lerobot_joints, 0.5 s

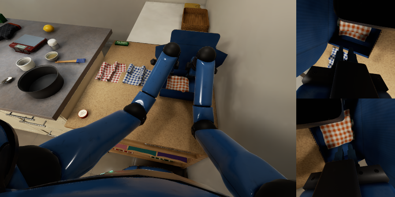R joints -4 35 93 3 -104 -81, 679 -171 166, 40 8 -91, 91 -8 40, 16. L joints -26 45 74 -7 -97 -72, 687 -54 167, 39 -5 -92, -91 9 -40, 16. Torso joints 617. Base. Head 7 56. Camera 100 -1 731, 55 7 -83, 12 -99 -1
{"right_j1.pos": -3.8, "right_j2.pos": 34.9, "right_j3.pos": 93.0, "right_j4.pos": 2.7, "right_j5.pos": -104.0, "right_j6.pos": -81.3, "right_grip.pos": 17, "left_j1.pos": -25.8, "left_j2.pos": 44.8, "left_j3.pos": 74.3, "left_j4.pos": -6.8, "left_j5.pos": -96.7, "left_j6.pos": -71.8, "left_grip.pos": 17, "t1.pos": 617.0, "forward.pos": 0.0, "left.pos": 0.0, "turn_left.pos": 0.0, "pan.pos": 6.9, "tilt.pos": 56.1}

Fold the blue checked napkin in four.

{"right_j1.pos": -3.5, "right_j2.pos": 34.9, "right_j3.pos": 92.9, "right_j4.pos": 3.0, "right_j5.pos": -103.8, "right_j6.pos": -81.4, "right_grip.pos": 17, "left_j1.pos": -26.0, "left_j2.pos": 45.1, "left_j3.pos": 73.7, "left_j4.pos": -7.0, "left_j5.pos": -96.5, "left_j6.pos": -71.7, "left_grip.pos": 17, "t1.pos": 617.0, "forward.pos": 10.0, "left.pos": 116.0, "turn_left.pos": 0.0, "pan.pos": 6.9, "tilt.pos": 56.1}
